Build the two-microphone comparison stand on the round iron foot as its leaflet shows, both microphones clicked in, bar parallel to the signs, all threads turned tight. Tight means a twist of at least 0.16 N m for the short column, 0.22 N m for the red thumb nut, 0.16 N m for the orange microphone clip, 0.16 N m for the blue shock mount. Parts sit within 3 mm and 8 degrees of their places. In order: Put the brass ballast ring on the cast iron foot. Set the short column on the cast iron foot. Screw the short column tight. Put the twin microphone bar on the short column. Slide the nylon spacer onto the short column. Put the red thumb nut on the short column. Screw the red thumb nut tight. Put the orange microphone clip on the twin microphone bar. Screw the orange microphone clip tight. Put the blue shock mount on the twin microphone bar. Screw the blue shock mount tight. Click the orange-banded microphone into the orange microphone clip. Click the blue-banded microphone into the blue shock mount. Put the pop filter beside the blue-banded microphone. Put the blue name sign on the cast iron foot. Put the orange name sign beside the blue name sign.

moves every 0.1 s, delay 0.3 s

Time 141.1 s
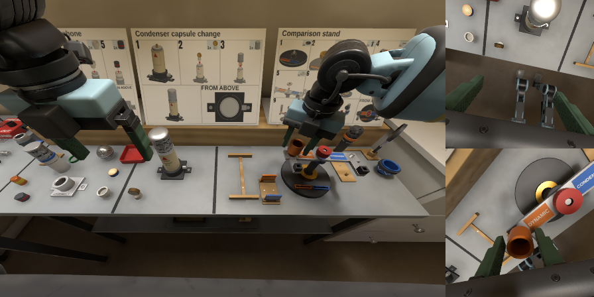C548 R551580320500600501595500469047e615525277 L450554293501600500600499498110e378512270 E501549

R500501500500446499494
R500500500500466499500
R500500500500488500494
R500500500500498500494
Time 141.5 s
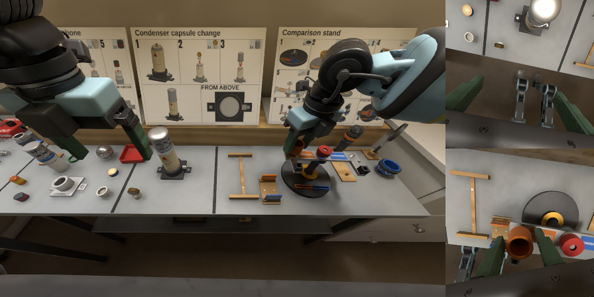C548 R551580320500600501585500553047e615526277 L451554293501600500600499498110e378512270 E501549

R500500500500500500494
R501500500500501500494
hold
R501500500500500500494
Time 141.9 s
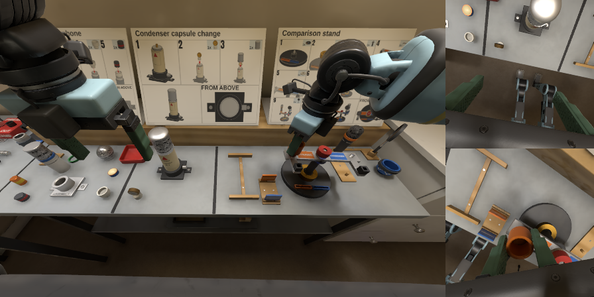C548 R551580320500600500572500570036e615527278 L450554293501600499600499498110e378512270 E501549

R501500500500504500500
R501500501500525500500
R500500500500547500500e500495499
R500500500500557500500
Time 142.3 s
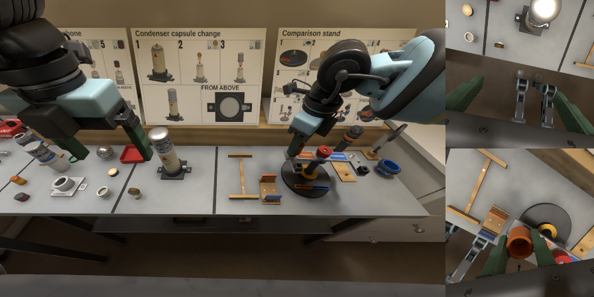C548 R551580320500600500573500569035e615527277 L451554293501600499600499498110e378512270 E501549

R500500500499558501500
R500500500499558501500e501495498
R500500500499558501500
R500500500499558501500
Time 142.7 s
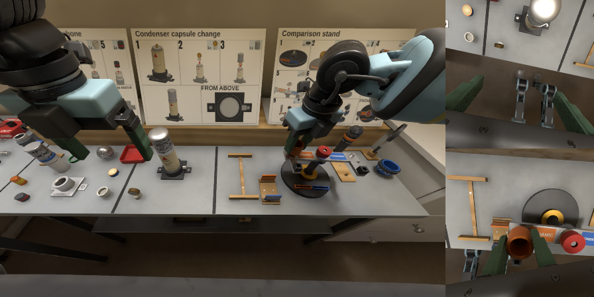C548 R551580320501600501600499506035e614526277 L451554293501600500600499498110e378512270 E501549

R499500500500559501500e501495498
R499500500500558501500
R499500501500558502500e500494498
R499500501500558502500
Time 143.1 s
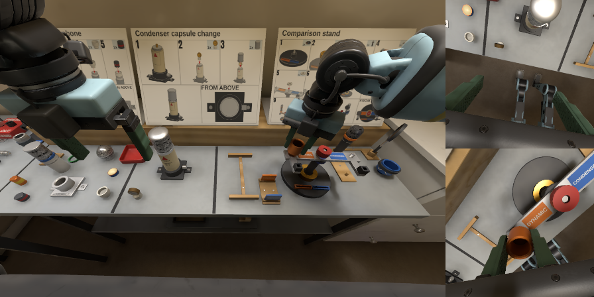C548 R551580320501600500568499426035e614523277 L450554293501600500600499498110e378512270 E501549

R499500501500558501500
R499500501500558501500e500493498
R499500501500559501500
R499500501500558501500
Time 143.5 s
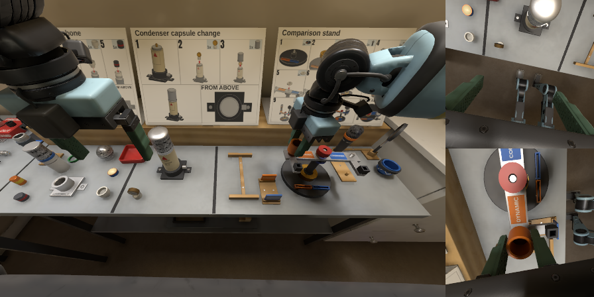C548 R551580320500600500486500401035e614521277 L450554293501600500600499498110e378512270 E501549

R499500501500557501500e499495499
R499500502500559501500
R499500502500559501500e498493499
R500500502500559501500
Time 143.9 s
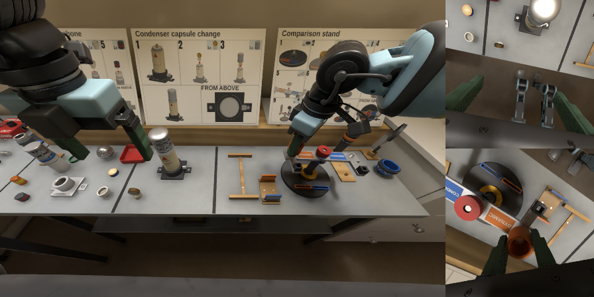C548 R551580320500600500414500448035e613518276 L451554293501600500600499498110e378512270 E501549

R500500502500559501500e498492498
R500500502500559501500
R500500502500558502500
R500500502500558502500e499491497
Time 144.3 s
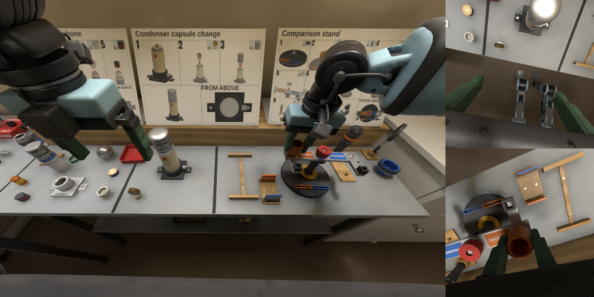C548 R551580320501600500406501535035e612515276 L450554293501600500600499498110e378512270 E501549

R500500502500558501500
R500500501500558501500
R500500501500555501500
R500500501500534501500
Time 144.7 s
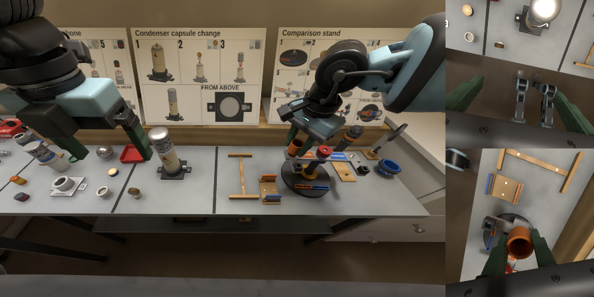C548 R551580320501600500467500594035e611511275 L450554293501600500600499498110e378512270 E501549

R501500501501512501500
hold
hold
R500500501500499500512
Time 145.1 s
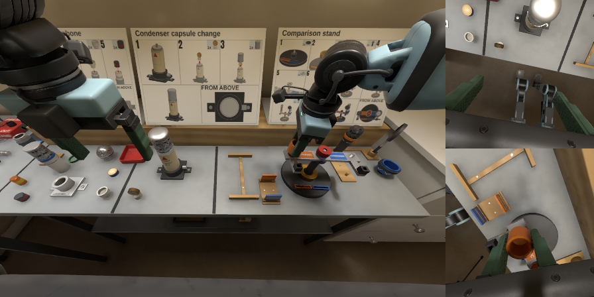C548 R551580320500600500529500596035e611510275 L450554293501600500600499498110e378512270 E501549

hold
hold
hold
R500500500501497500500
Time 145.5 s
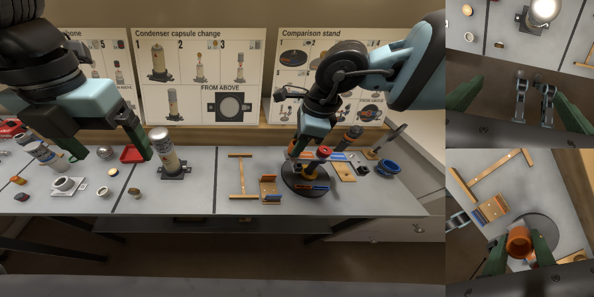C548 R551580320500600500530500595046e611510275 L450554293501600500600499498110e378512270 E501549

R500500500501478500500e502501499
R500500500500458500500
R500501500500450499500
R500501500501448499500e502506501
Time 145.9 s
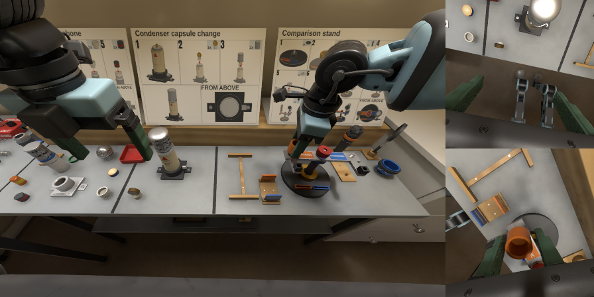C548 R551580320500600501523499597047e611510275 L450554293501600500600499498110e378512270 E501549

R500500500501449500500
R500499500500449500500
R501500500500449499500e501506502
R500500500501449499500
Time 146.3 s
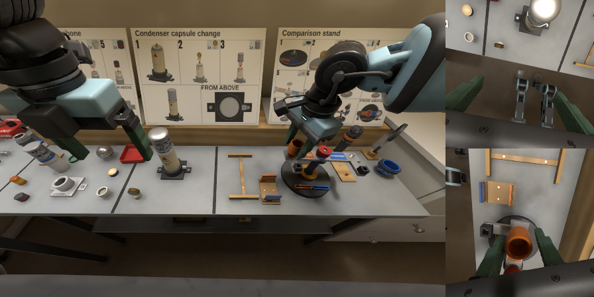C548 R551580320500600501459500591047e612512275 L450554293501600499600499498110e378512270 E501549

R500500500500448500500
R500500500500448500500e502507501
R500500500501448500500
R500500500501448500500e502504500
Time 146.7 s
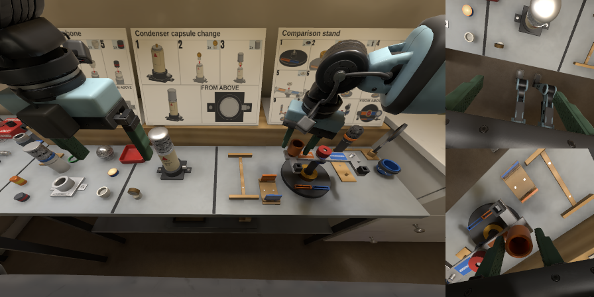C548 R551580320500600501403500526047e613516276 L451554293501600500600499498110e378512270 E501549

R500500500500448500500
R500500500500448499500
R500501500501448499500e500504501
R500501500501452500494
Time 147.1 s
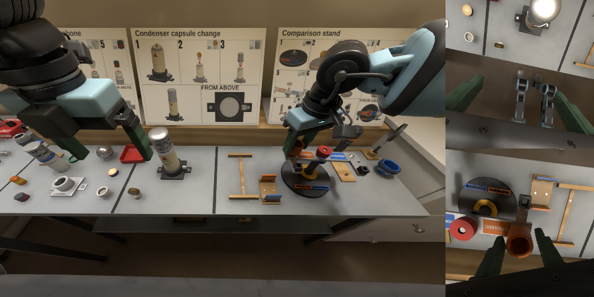C548 R551580320500600500414500449047e614519276 L451554293501600500600499498110e378512270 E501549

R500500500500471500500
R500500500500490500494
hold
R500500501500500500494
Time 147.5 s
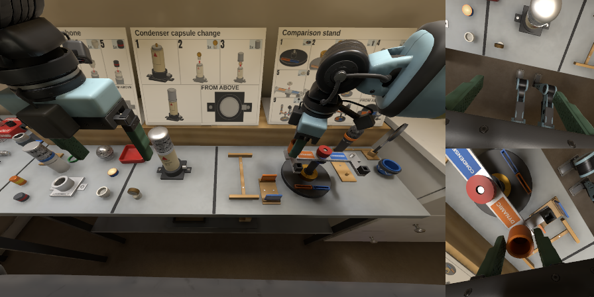C548 R551580320500600500470500405041e614520276 L450554293501600500600499498110e378512270 E501549

hold
R500500501500504500494
R500500501500523500500
R500500501500542500500e499494499
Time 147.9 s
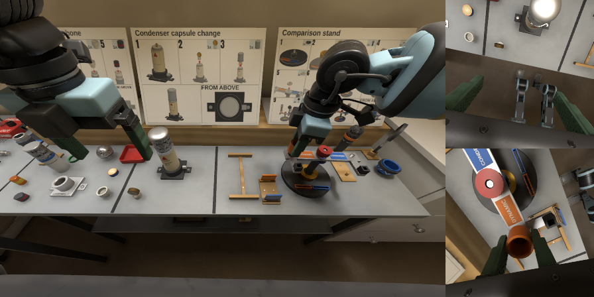C548 R551580320500600500473500404035e614521277 L450554293501600500600499498110e378512270 E501549

R500500501500550500500
R500500500500552501500
R500500500500552501500e499492498
R500500500499553501500
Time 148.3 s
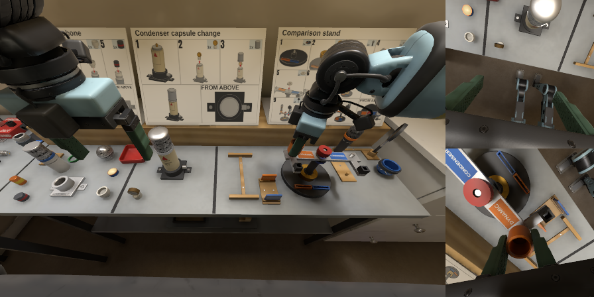C548 R551580320500600500436501423035e613519276 L451554293501600500600499498110e378512270 E501549

R500500500499552501500
R500500500499552501500
R499500500499552501500e498493499
R499500500500552501500
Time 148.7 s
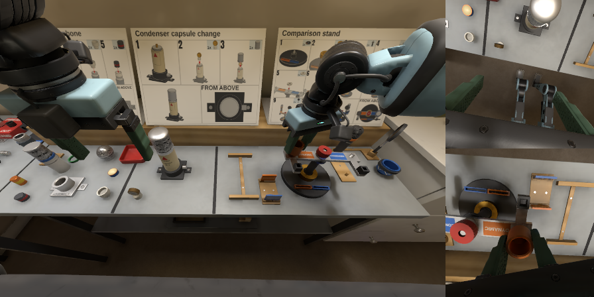C548 R551581320500600501402501482035e613517276 L451554293501600500600499498110e378512270 E501549

R499500500500552501500
R499500501500553502500
R499500501500554502500e499492497
R499500501500553501500
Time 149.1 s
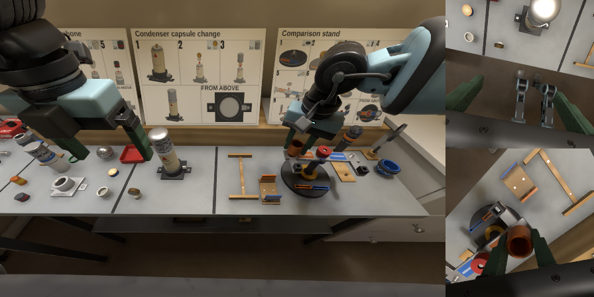C548 R551581320501600500423501564036e612514276 L450554293501600500600499498110e377512270 E501549

R499500501500553501500
R500500501501550501500
R500500501501531500500
R500500501500511500500
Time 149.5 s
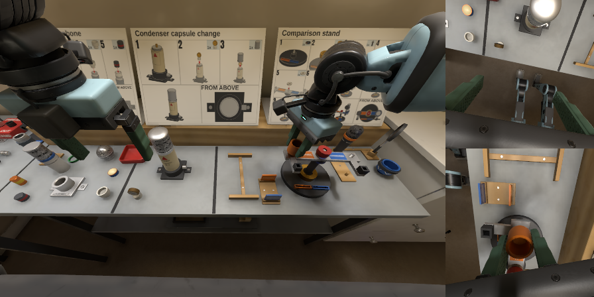C548 R551581320501600500492500600036e611511275 L450554293501600500600499498110e378512270 E501549

hold
hold
R500500501501502500511
hold
